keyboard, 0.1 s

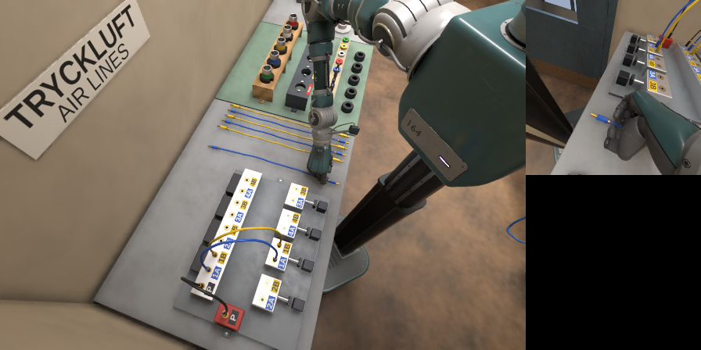R 250 802 436, 38 92 -7, -39 10 -92, 7, tips 17 31 107, 18 63 108, 6 43 74, -10 40 66, -21 39 59. Base. Camera 821, 1 88 48, 100 -2 0

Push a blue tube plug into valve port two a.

> f3 s2
